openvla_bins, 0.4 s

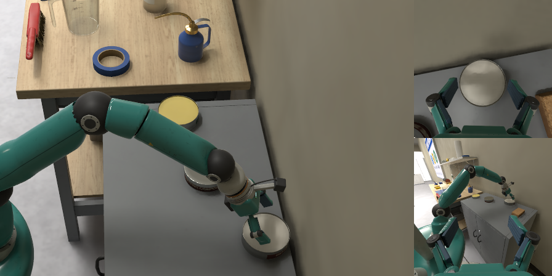R -400 313 1112, 51 -56 65, 85 43 -30, 96. L 144 204 1542, 51 62 60, -12 74 -66, 96. Camera 1349, 6 -66 -75

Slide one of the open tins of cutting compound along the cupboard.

128 128 128 128 128 128 255 129 130 128 128 127 128 255
